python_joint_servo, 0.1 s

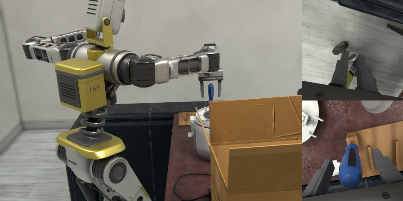R joints 86 13 -93 55 -91 85 -2, 572 -93 154, 0 1 -100, -69 72 0, 65. L joints 96 96 -87 127 96 -99 74, 290 391 243, -1 0 -100, 69 -73 0, 15. Torso joints 395. Base. Camera -924 -1317 817, 64 70 -33, 72 -69 -7
right.servo_j([1.503, 0.227, -1.614, 0.954, -1.588, 1.479, -0.034])
right.gripper.move(0.065)
left.servo_j([1.681, 1.681, -1.510, 2.214, 1.668, -1.719, 1.299])
left.gripper.move(0.015)
torso.move(0.395)
base.move(0.000, 0.000, 0.000)

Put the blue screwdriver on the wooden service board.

right.servo_j([1.513, 0.230, -1.611, 0.959, -1.584, 1.489, -0.032])
